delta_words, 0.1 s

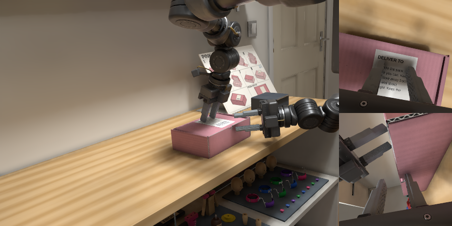R 191 305 979, -99 7 13, 7 100 -1, 33. L 105 299 1061, -27 92 28, 71 0 70, 39. Base. Camera 384, -2 25 97, 100 9 0

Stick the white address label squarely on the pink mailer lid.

R left 1 up 1 away 1 tipaway 0 L right 19 down 3 near 19 tipright 1 B500500500
